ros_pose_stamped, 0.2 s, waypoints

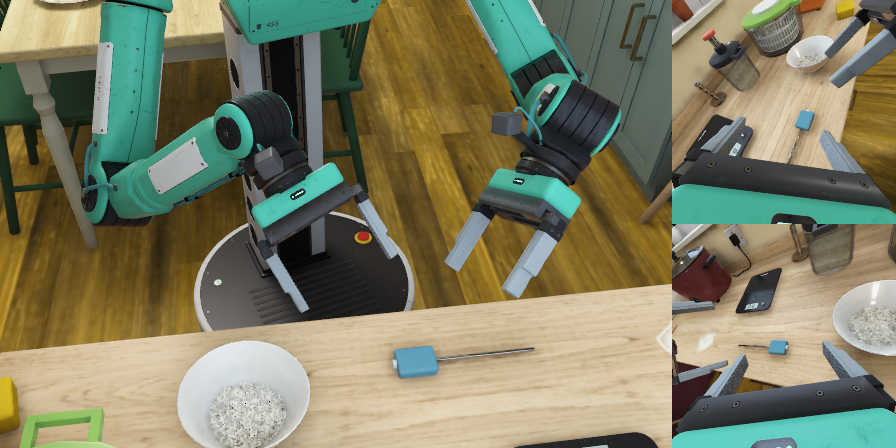R 666 -178 118, 78 23 -59, 7 -96 -28, 110. L 737 -36 133, 35 -74 -57, -87 -3 -49, 110. Camera 1180 -404 721, -68 28 -68, 39 92 -1
right_pose: {position: {x: 0.6664, y: -0.1785, z: 0.1179}, orientation: {x: -0.890, y: 0.032, z: -0.432, w: 0.143}}
right_gripper: {position: 0.1098}
left_pose: {position: {x: 0.7371, y: -0.0357, z: 0.1332}, orientation: {x: 0.563, y: -0.686, z: 0.447, w: 0.111}}
left_gripper: {position: 0.1098}

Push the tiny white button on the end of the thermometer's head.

finished: true
